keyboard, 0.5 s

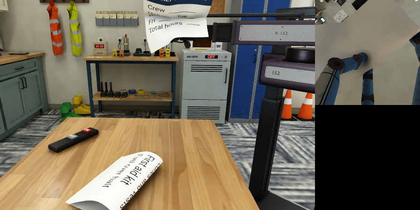R 66 -32 840, 1 -18 -98, 39 -90 17, 50, tips 0 -9 147, 70 40 147, -8 6 148. Camera 1260, 0 31 95, 100 -1 0

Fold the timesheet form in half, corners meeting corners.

> d1 r18 w5 k4 e1 j1 x2
